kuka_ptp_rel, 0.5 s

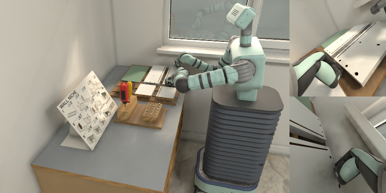R joints 19 24 5 105 15 -116 86, 481 -452 40, 0 -28 -96, 55 -80 23, 0, tips 18 37 67, 15 40 105, 5 37 63. L joints 78 24 -84 93 46 -64 113, 489 -111 40, -1 -32 -95, -96 26 -8, 0, tips 18 -37 68, 14 -40 104, 5 -36 62. Torso joints 236. Base. Camera 264 1438 912, 22 -82 -52, -97 -25 -2

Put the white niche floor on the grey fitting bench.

R: PTP_REL {A1 0.12, A2 -1.23, A3 -0.38, A4 0.58, A5 -0.29, A6 -0.98, A7 -0.02}
L: PTP_REL {A1 0.09, A2 -1.88, A3 0.10, A4 -1.43, A5 0.22, A6 -0.77, A7 0.22}
